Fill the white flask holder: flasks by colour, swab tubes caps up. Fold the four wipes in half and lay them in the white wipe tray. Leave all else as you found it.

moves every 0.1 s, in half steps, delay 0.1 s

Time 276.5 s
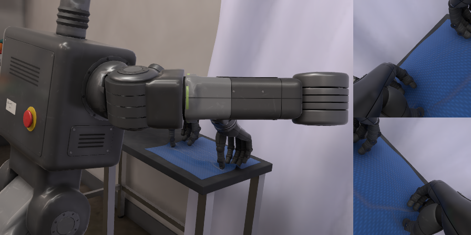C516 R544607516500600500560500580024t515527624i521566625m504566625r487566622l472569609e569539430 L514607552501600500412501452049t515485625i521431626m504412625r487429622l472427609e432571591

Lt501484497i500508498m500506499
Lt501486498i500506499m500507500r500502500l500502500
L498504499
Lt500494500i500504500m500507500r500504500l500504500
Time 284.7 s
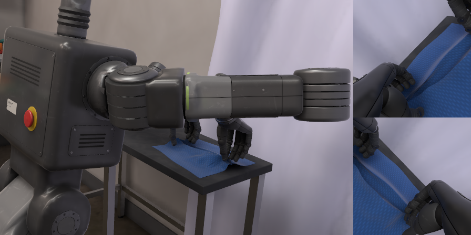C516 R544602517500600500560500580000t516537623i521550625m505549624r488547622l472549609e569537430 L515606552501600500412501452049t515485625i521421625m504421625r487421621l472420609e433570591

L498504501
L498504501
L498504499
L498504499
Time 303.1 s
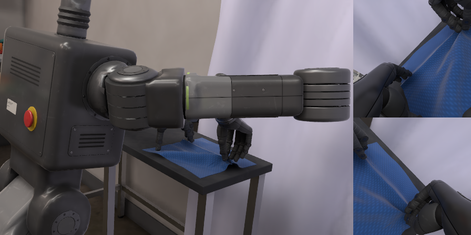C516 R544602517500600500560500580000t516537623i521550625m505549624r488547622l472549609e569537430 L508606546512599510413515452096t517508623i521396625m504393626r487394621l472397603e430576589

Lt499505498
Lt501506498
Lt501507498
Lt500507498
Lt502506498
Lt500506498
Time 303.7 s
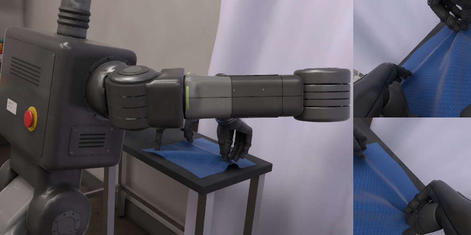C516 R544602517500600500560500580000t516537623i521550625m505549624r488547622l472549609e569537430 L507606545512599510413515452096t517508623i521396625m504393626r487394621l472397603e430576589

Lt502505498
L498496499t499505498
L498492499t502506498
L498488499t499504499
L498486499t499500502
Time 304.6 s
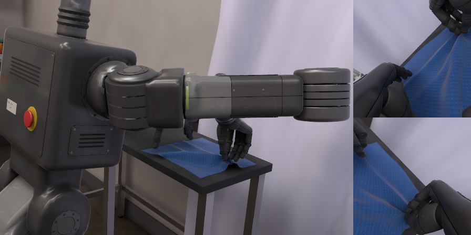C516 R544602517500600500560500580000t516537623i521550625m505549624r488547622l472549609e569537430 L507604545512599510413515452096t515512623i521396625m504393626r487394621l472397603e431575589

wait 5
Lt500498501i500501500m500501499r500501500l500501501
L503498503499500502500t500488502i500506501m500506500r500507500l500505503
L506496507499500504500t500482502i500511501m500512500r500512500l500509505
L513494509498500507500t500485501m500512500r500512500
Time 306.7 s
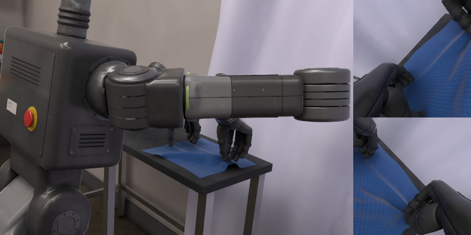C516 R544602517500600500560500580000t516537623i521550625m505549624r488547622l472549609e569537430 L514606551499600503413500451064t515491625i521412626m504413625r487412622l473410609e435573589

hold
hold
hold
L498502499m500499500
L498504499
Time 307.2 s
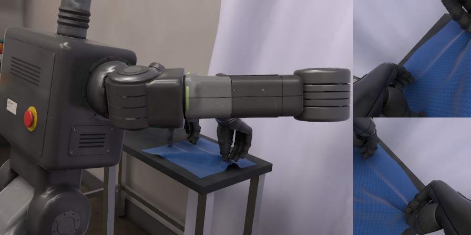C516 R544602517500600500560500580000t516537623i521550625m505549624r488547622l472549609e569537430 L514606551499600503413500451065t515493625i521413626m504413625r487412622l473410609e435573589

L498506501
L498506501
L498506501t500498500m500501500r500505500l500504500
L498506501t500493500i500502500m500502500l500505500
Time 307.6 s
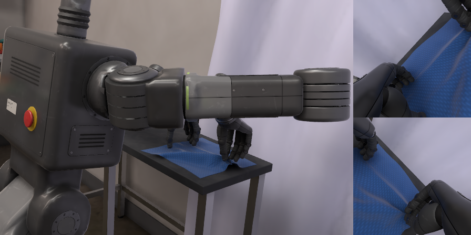C516 R544602517500600500560500580000t516537623i521550625m505549624r488547622l472549609e569537430 L514607551499600503413501451066t515494625i521413626m504412625r487412622l473410609e434574589

Lt501491500i500504500m500503500r500505500
Ll500502500
Lt501494500i500503500r500502500
Lt500496500i500502500l500502500
Lt500497500
Lt500498500i500501500r500501500
Lt500498500m500501500
Lt500499500
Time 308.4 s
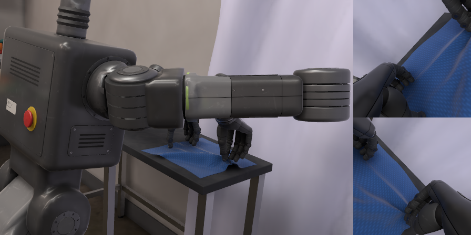C516 R544602517500600500560500580000t516537623i521550625m505549624r488547622l472549609e569537430 L514607551499600503413501451064t515493625i521414625m504414625r487419622l473417609e434574589

Lt500496500i500501500m500502500
L496504499t501486500i500507500m500505500
Lt502473497i500513499m500508499
Lt503465493i500518498m500510498r500501500
Lt503467492i500519497m500511498r500505500l500504500
Lt502477492i500519496m500513498r500510500l500510500
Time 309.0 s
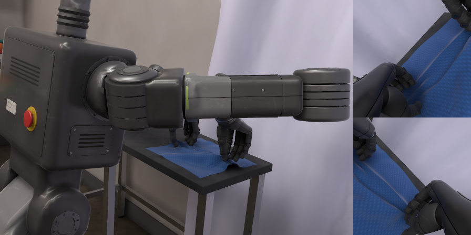C516 R544602517500600500560500580000t516537623i521550625m505549624r488547622l472549609e569537430 L514607551499600503413501451028t517467621i521424625m504423624r487420622l473417609e434574589

Lt501488496i500517497m500512499r500512500l500512500
Lt500492498i500513498m500510499r500511500l500511500
Li500508499m500508500r500509500l500508500
Lt500498501r500507500l500507500
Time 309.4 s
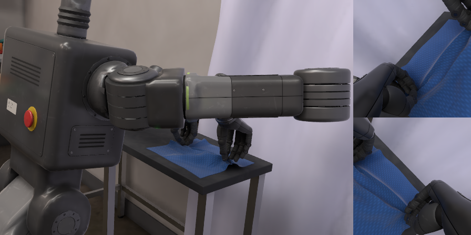C516 R544602517500600500560500580000t516537623i521550625m505549624r488547622l472549609e569537430 L514608551499600503413501451000t518451616i521441622m504436622r487433622l473431609e434574589

Lt499503503i500504500r500506500l500506500
Lt499507504i500502501m500501501r500505500l500505500
L498498499m500501501r500504500l500504500
L498500499t499503502i500503500m500502501r500504500l500504500
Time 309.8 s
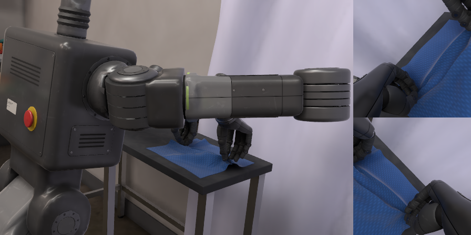C516 R544602517500600500560500580000t516537623i521550625m505549624r488547622l472549609e569537430 L514608551499600503413501451000t517455620i521442624m504440623r487440622l472438609e434574589

L498500499t500499500
L498496499i500504499m500502500r500502500l500503500
L498494499t500497500m500502500r500502500
L499490498t500498500i500503499m500502500r500502500l500502500
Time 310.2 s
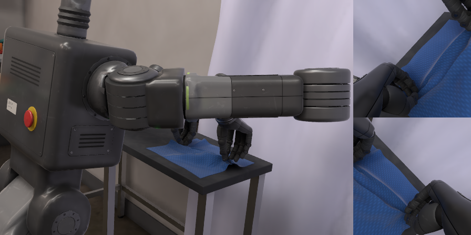C516 R544602517500600500560500580000t516537623i521550625m505549624r488547622l472549609e569537430 L514607551499600503413500451000t516456620i521444624m504442624r487443622l472442609e434574589

L500488500
L498486501t500497499i500503500m500502500r500502500l500502500
L498488499
L498488499i499504499m500502500r500502500
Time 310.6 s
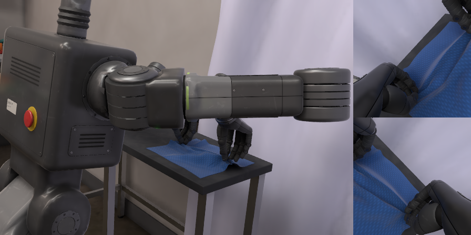C516 R544602517500600500560500580000t516537623i521550625m505549624r488547622l472549609e569537430 L514605551499600503413500451000t516455621i521444624m504444624r487446622l472444609e435573589

L499488498t499508503i500498501m500500501r500503500l500502500
Lt499505503i500502501m500503501r500505500l500505500
Lm500503501r500506500
Lt500503501i500500501m500499500r500501500l500502500
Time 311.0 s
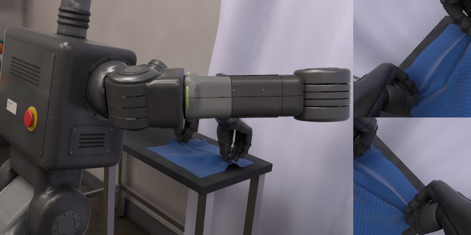C516 R544602517500600500560500580000t516537623i521550625m505549624r488547622l472549609e569537430 L514604551499600503413500451000t515460623i521444625m504446625r487450622l472447609e435573589

L498496499503500495500t500510501i500491500m500489500r500489500l500488500
L495492497506500490500t500515501i500487500m500483501r500479500l500481500
L493490496507500486500t500519500i500482500m500480500r500478500l500477500
L493490496507500486500t500519500i500482500m500481500r500479500l500482500
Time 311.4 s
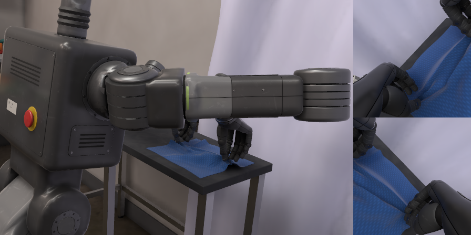C516 R544602517500600500560500580000t516537623i521550625m505549624r488547622l472549609e569537430 L514603550503600506413506451020t515471625i521436625m504435626r487437622l472435610e435573589

L495496497505500488500t500519500i500480500m500485500r500481500l500480500
L498502499502502493500t500519500i500481500m500483500r501485500l500481498
L498508499501502496500i500486500m500487500r500486500l501486497
L498510499r500491499l501494498
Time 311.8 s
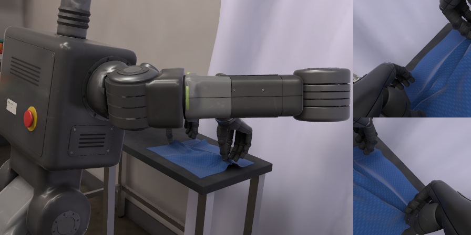C516 R544602517500600500560500580000t516537623i521550625m505549624r488547622l472549609e569537430 L514603550510599509413513452066t515494625i521412626m504414626r488415622l472410609e432574589

L498508499
hold
Lr500499500
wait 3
L498498501
L498500501
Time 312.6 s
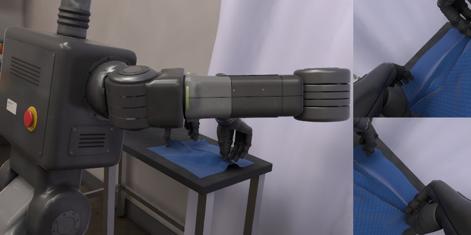C516 R544602517500600500560500580000t516537623i521550625m505549624r488547622l472549609e569537430 L513604550511599509413514452076t515499625i521408626m504408625r487407621l472406608e431575589

hold
L499502498
hold
L498502501
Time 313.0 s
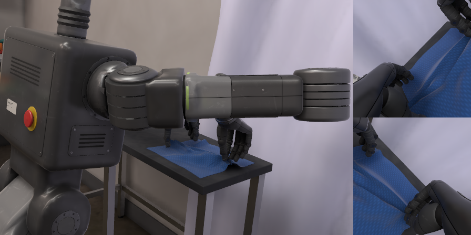C516 R544602517500600500560500580000t516537623i521550625m505549624r488547622l472549609e569537430 L513605550511599509413514452076t515499625i521408626m504408625r487407621l472406608e431575589

L498500501
L498500501
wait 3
L497500497
L495500495
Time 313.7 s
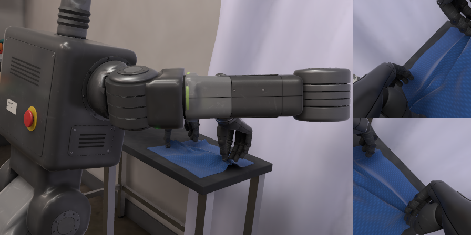C516 R544602517500600500560500580000t516537623i521550625m505549624r488547622l472549609e569537430 L513605550511599509413514452076t515499625i521408626m504408625r487407621l472406608e431576589

L492500494
L490500492
L490502492
L489502490
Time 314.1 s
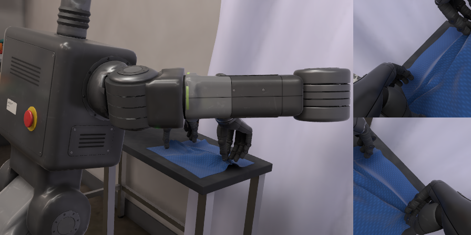C516 R544602517500600500560500580000t516537623i521550625m505549624r488547622l472549609e569537430 L512606549511599509413514452075t515498625i521408626m504408625r487407621l472406608e431576589

L487502489
L486504487t501504500
L487504489
L487504489t502507499
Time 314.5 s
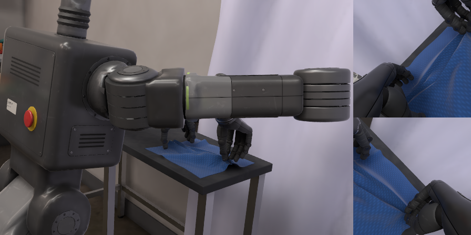C516 R544602517500600500560500580000t516537623i521550625m505549624r488547622l472549609e569537430 L511606548511599509413514452071t514494625i521408626m504408625r487407621l472406608e431577589

Lt503509499
Lt503510499
Lt503511499
Lt503511499
Lt503511499
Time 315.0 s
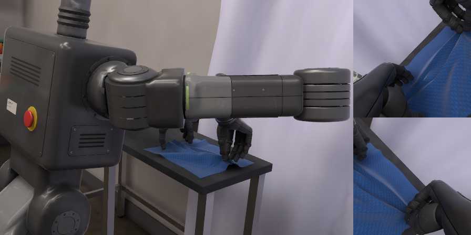C516 R544602517500600500560500580000t516537623i521550625m505549624r488547622l472549609e569537430 L509606547511599509413514452072t514495625i521408626m504408625r487407621l472406608e431577589

Lt503511499
hold
hold
Lt502509498
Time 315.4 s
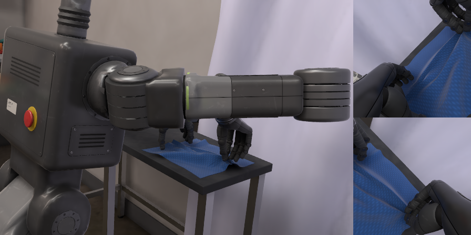C516 R544602517500600500560500580000t516537623i521550625m505549624r488547622l472549609e569537430 L509606547511599509413514452076t515499625i521408626m504408625r487407621l472406608e431577589

hold
L498498499
hold
L498494499t501504500
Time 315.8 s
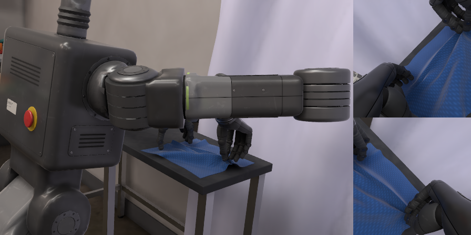C516 R544602517500600500560500580000t516537623i521550625m505549624r488547622l472549609e569537430 L509606547510599509413513453082t517505623i521408626m504408625r487407621l472406608e431577589

L498490499t499495501
L500488500t498492502
L500488500t498493501
L500492500
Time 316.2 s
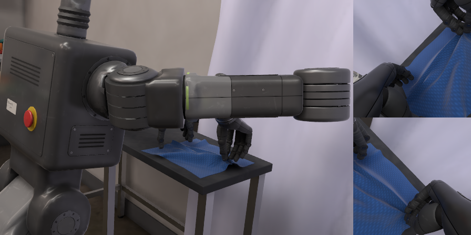C516 R544602517500600500560500580000t516537623i521550625m505549624r488547622l472549609e569537430 L509604547511599509413514452078t516501624i521408626m504408625r487407621l472406608e431577589

L500494500
Lt500499500
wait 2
Lt500496500i500503500m500505500r500506500l500504501
L500498500501500502500t500490500i500509500m500511500r500511500l500510502
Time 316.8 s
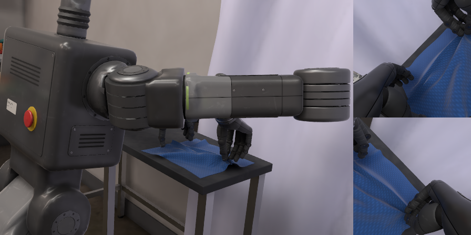C516 R544602517500600500560500580000t516537623i521550625m505549624r488547622l472549609e569537430 L510604547511599509413514452076t515499624i521408626m504408625r487407621l472406608e431576589

L501498502499498504500t500488500i500510500m500512500r500512500l500511501
L503496503497498505500t500489500i500510500m500512500r500512500l500512500
L503496503497500505500t500490500i500511500m500512500r500512500l500511500
L503496503t500490500i500511500m500510500r500510500l500505500
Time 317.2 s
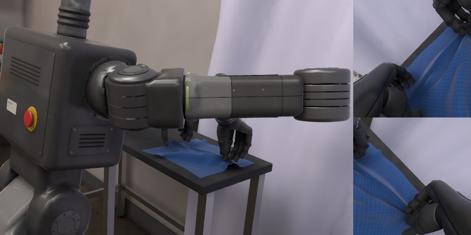C516 R544602517500600500560500580000t516537623i521550625m505549624r488547622l472549609e569537430 L510604547508599508413511451051t515486625i521419626m504422625r487422621l472421609e432576589

L501496504499500504500t500491500i500506500m500505500r500505500l500506500
L501496504497500505500t500497500i500506500m500503500r500503500
L503496503497500505500t500497500
L503496503497500505500t500498499i500504499m500502499
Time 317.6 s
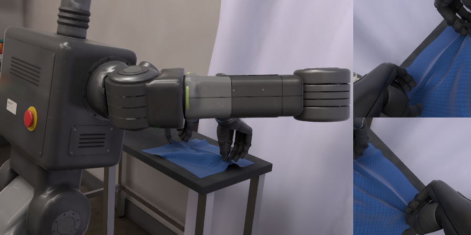C516 R544602517500600500560500580000t516537623i521550625m505549624r488547622l472549609e569537430 L511603548505600506413507452034t515478625i521429626m504430625r487429621l472428609e433575589

L503496503497500505500t500498500i500501500m500501500
L503498503497500505500
L503498503499500504500m500499500
L501498504499498504500
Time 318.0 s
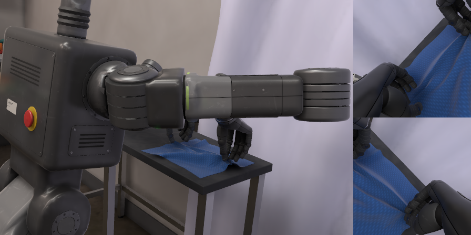C516 R544602517500600500560500580000t516537623i521550625m505549624r488547622l472549609e569537430 L512603549501600504413503452030t515476624i521431626m504431625r487430621l472428609e434574589

L501500502
L500504500499500502500
hold
L498502499
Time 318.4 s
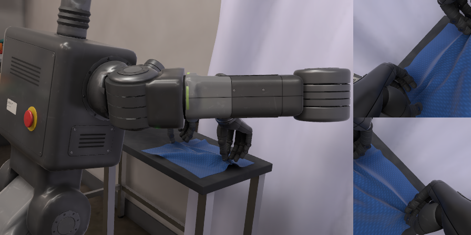C516 R544602517500600500560500580000t516537623i521550625m505549624r488547622l472549609e569537430 L512604549499600503413500451031t515476625i521430626m504430625r487430621l472428609e435574589

hold
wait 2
L498500501
hold
L500502500
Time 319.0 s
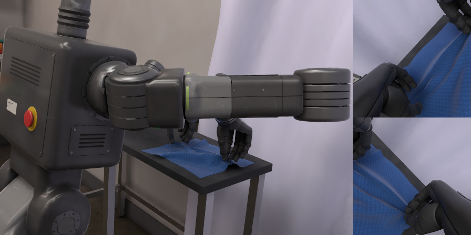C516 R544602517500600500560500580000t516537623i521550625m505549624r488547622l472549609e569537430 L512604549499600503413500451031t515476625i521430626m504430625r487430621l472428609e435574589

L500504500
L498506499
L498506499
L498504501
